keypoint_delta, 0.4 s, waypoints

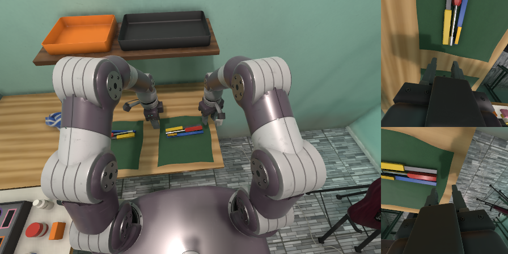R 85 619 456, 0 100 0, 87 0 50, 37. L -153 611 435, 3 100 -1, 10 -1 -99, 38. Base. Head -6 56. Camera 1461, 0 83 56, 100 0 0

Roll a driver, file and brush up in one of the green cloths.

R482510518513501487488500517 L526519528494501502494500502 E501500
